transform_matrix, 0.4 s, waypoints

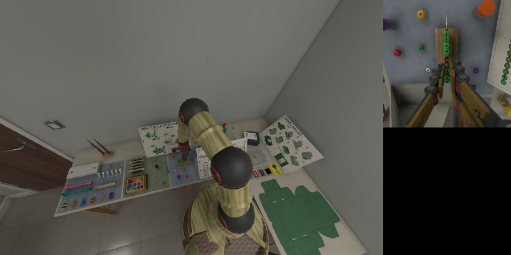R 500 63 97, -1 -1 -100, 100 -8 -1, 8. Base. Camera 49 168 1110, 58 -21 -79, -33 -94 0
matrix: 0.076 0.997 -0.007 0.500 0.997 -0.076 -0.010 0.063 -0.010 -0.007 -1.000 0.097; gripper: 0.008
base: 0.000 0.000 0.000

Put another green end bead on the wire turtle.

matrix: 0.077 0.997 -0.005 0.499 0.997 -0.077 -0.008 0.063 -0.008 -0.004 -1.000 0.093; gripper: 0.007
